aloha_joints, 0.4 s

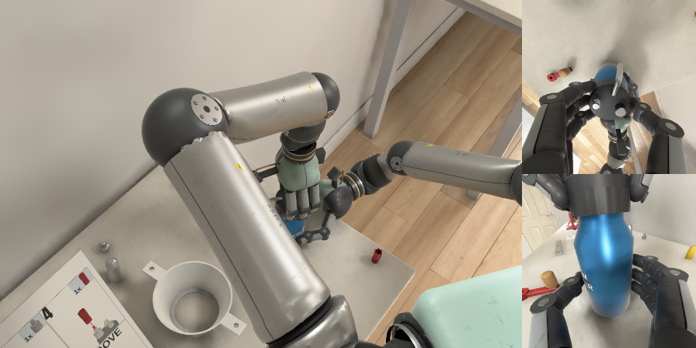R joints 57 12 -90 48 -31 62 120, 529 126 53, -29 95 -10, 96 29 0, 63, tips 0 -42 144, 23 38 146, 0 38 146, -23 38 146. L joints 117 23 -127 104 -59 18 -8, 524 132 157, 0 -1 -100, 100 8 0, 53, tips 0 36 144, 23 -26 147, 0 -34 146, -23 -24 146. Torso joints 803. Base. Camera -87 417 1139, 56 -20 -80, -28 -96 4
[2.045, 0.404, -2.215, 1.819, -1.033, 0.315, -0.134, 0.42, 0.000, 0.036, 0.144, 0.023, -0.026, 0.147, 0.000, -0.034, 0.146, -0.023, -0.024, 0.146, 1.002, 0.207, -1.565, 0.838, -0.541, 1.079, 2.096, 0.50, 0.000, -0.042, 0.144, 0.023, 0.038, 0.146, 0.000, 0.038, 0.146, -0.023, 0.038, 0.146, 0.803, 0.000, 0.000, 0.000]

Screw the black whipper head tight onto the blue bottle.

[2.054, 0.407, -2.227, 1.826, -1.019, 0.314, -1.018, 0.30, 0.000, 0.005, 0.135, 0.023, -0.006, 0.141, 0.000, -0.015, 0.142, -0.023, -0.007, 0.141, 1.003, 0.207, -1.567, 0.834, -0.543, 1.085, 2.097, 0.38, 0.000, -0.008, 0.135, 0.023, 0.019, 0.143, 0.000, 0.019, 0.143, -0.023, 0.019, 0.143, 0.802, 0.000, 0.000, 0.000]
